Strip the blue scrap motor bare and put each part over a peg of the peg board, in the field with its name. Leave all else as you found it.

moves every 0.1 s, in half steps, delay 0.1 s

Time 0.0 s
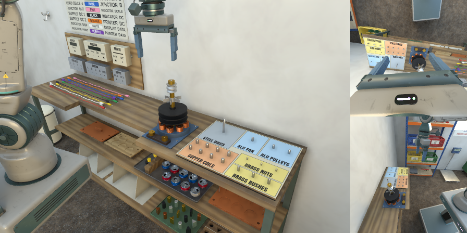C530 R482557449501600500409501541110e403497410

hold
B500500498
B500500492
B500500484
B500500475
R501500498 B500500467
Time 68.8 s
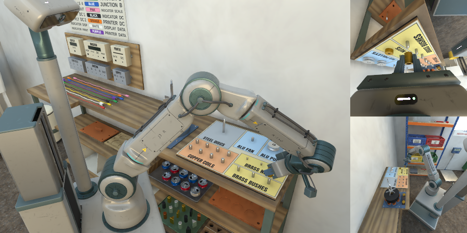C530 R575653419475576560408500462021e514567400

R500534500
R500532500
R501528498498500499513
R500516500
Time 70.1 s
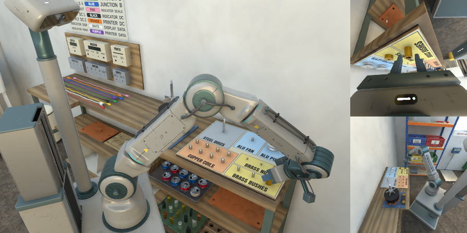C530 R575656418476577559408500462034e515568401

R448450555502500501540
R434460570502498501536
R428464574
R427464576500500500500
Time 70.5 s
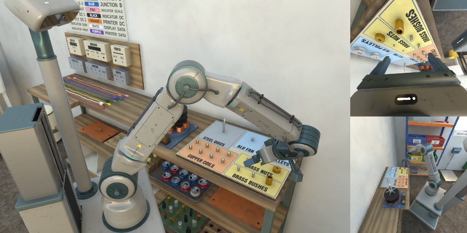C530 R566644429475576559408500461109e503559404

R427464576
R426464577
R428466578
R429464576
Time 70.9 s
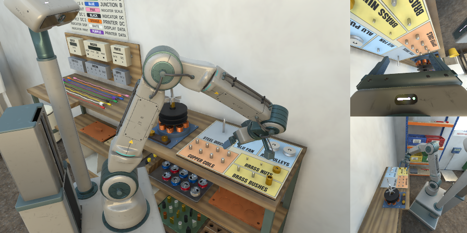C530 R550637445476577559408500462109e487550407

R427464576
R427464576
R427466576
R429466576
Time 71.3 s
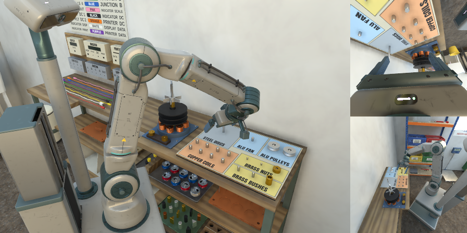C530 R535629462476577559408500462109e473545407

R427464576
R427464576
R429466576
R429466576
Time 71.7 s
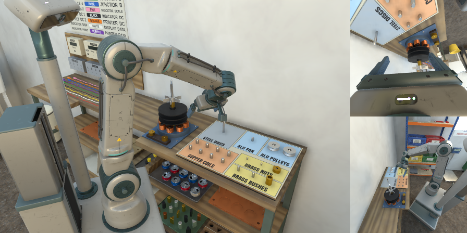C530 R519622478476577559408500462109e461543406

R426464577
R426466577500500500500
R431472577
R440490571
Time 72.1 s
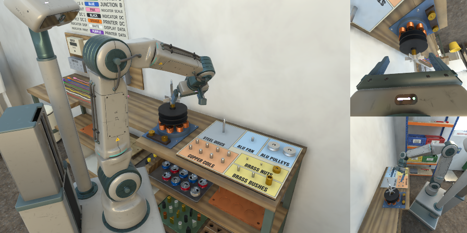C530 R503614495476577559408500462109e455543405

R451508563
R469520545
R484522528
R495512511
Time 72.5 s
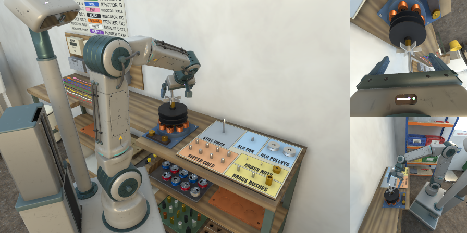C530 R493615508475577559408500462109e456543408

hold
R500500500
hold
R500502500
R497506505
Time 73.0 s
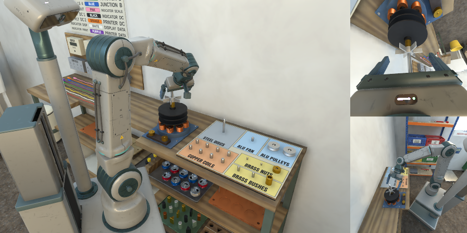C530 R492617510475577559408500462109e457543409

R495514511
R490526520
R488534525
R490530524
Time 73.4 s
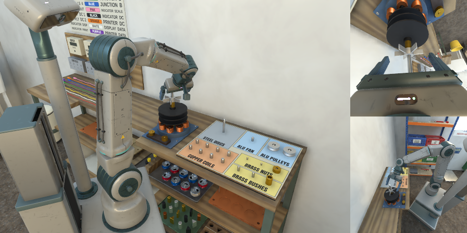C530 R491620512475577559408500462109e458543410

R495520515
R496510507
hold
hold
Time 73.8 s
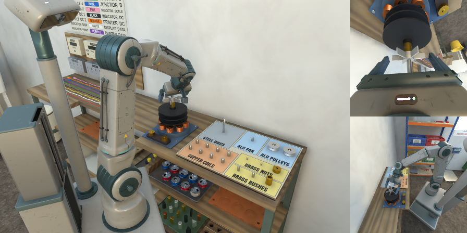C530 R489625516475577559408500462109e461544413

R500498500500500500466
hold
hold
hold
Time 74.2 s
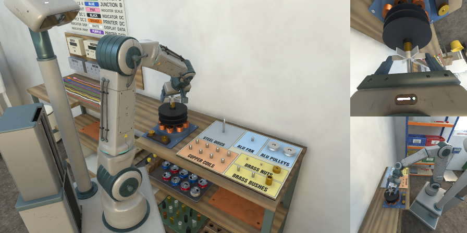C530 R489624516475577559408500462089e461544413

R501498498
R501488498
R500472500
R500444500
R500420500
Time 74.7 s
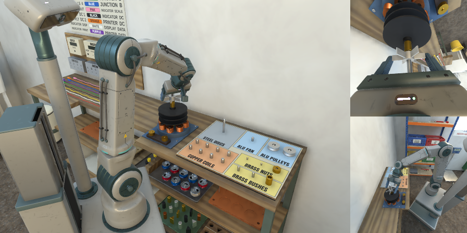C530 R489622516475577559408500462089e460544413

R500406500
R500404500
R504408497
R512418495
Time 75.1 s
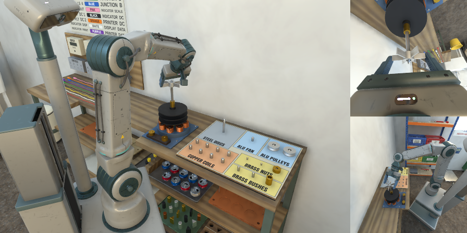C530 R489603516476577559408500462089e456543409

R537452489
R562488479
R581518471
R592534467
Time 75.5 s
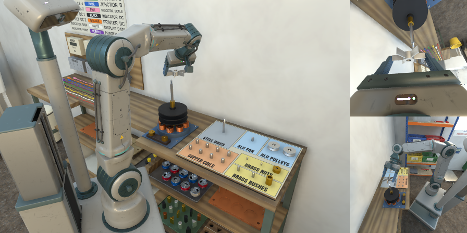C530 R496592513475577559408500462089e457543409

R594548468
R592554467
R589558468
R589560468
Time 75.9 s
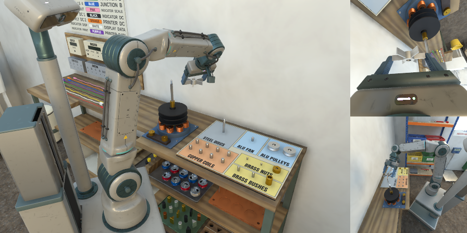C530 R516602506475577559408500461089e467545413

R587562469e553518524
R587560469
R586560471
R587562467
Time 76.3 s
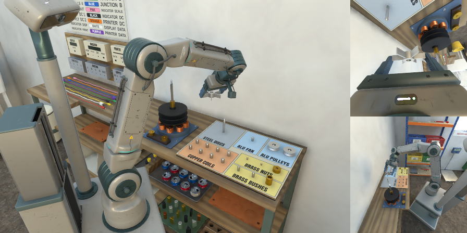C530 R535614500475577559408500461089e479549418

R587562467
R587562469
R587562469
R585562468
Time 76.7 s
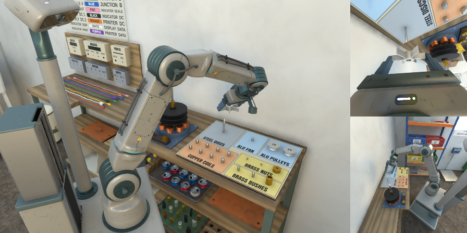C530 R556630492475577559408500461089e498558421

R584562470
R581564471
R567566477
R546566483
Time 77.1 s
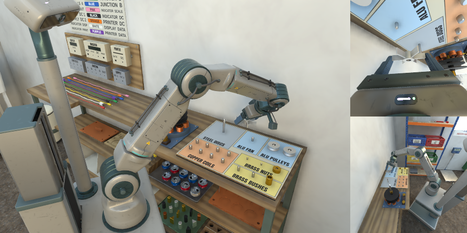C530 R572641486475577559408500461089e509567422

R524552492
R509536495
R501516498
hold
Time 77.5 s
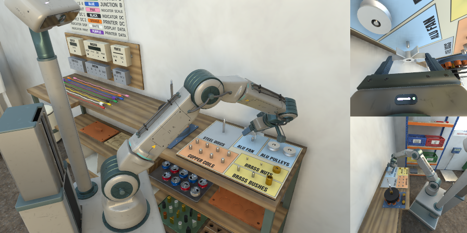C530 R579653484475577559408500462089e517574422

R500500500
hold
R500502500
R500508500
R498518499
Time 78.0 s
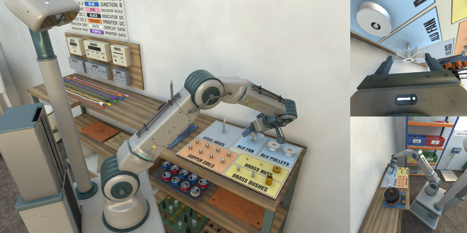C530 R579654484475577559408500462089e517574422

R498526499e505508509
R500530500
R500528500
R500522500500500500513
